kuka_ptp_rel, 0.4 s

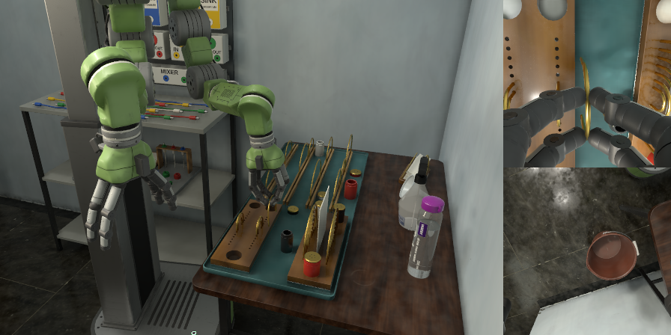R joints 70 -32 84 62 117 152 -15, 202 -536 275, 0 0 -100, 48 88 0, 126, tips 18 -74 147, 18 74 147, -18 74 147, -18 -74 147. L joints -52 19 5 76 136 115 3, 404 -175 124, 15 -2 -99, 97 -17 15, 0, tips 19 8 146, 18 -8 147, -18 -8 147, -18 9 147. Torso joints 781. Base. Camera 511 -1138 698, -14 88 -45, 99 16 -1

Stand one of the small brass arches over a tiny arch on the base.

R: PTP_REL {A1 -0.07, A2 -0.10, A3 0.04, A4 0.08, A5 -0.04, A6 0.02, A7 0.04}
L: PTP_REL {A1 -2.64, A2 2.46, A3 -2.45, A4 -4.35, A5 2.71, A6 -5.79, A7 6.04}
L: GRIP(0.3)
